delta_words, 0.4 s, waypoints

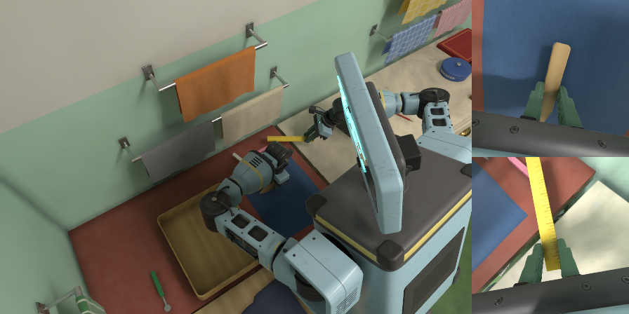R 272 1160 870, -52 86 1, 3 1 100, 23. L 115 1175 653, 0 100 -1, 55 -1 -84, 21. Base. Camera 1220, -3 83 55, 100 3 0

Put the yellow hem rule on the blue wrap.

R right 0 close 9 L right 1 down 4 away 1 tipaway 0 close 11 B500500500
